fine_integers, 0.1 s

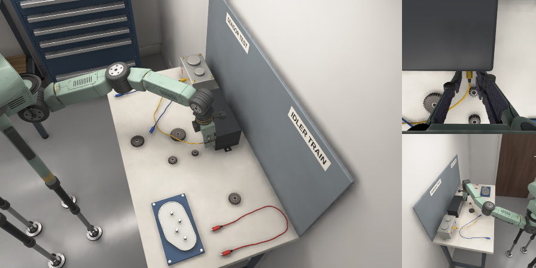R 648 -552 59, 13 -6 -99, -44 -90 0, 30. Base. Camera 101 -1002 1073, 44 39 -81, 70 -71 4
64847,-55199,5905,30209,-6953,2149,2988,0,0,0

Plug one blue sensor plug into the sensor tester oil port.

63823,-54451,6755,30091,-7275,2231,2987,5,-3,1
